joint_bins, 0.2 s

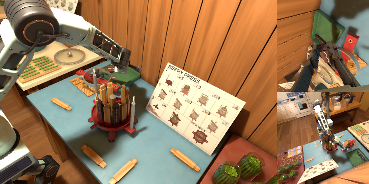R joints 37 36 31 102 52 29 -9, 659 29 222, 53 51 -68, -52 -43 -74, 22. Torso joints 331. Base. Camera 79 -570 787, 58 48 -66, 68 -73 7

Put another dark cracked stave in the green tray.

92 144 100 107 127 134 207 18 128 128 128 128
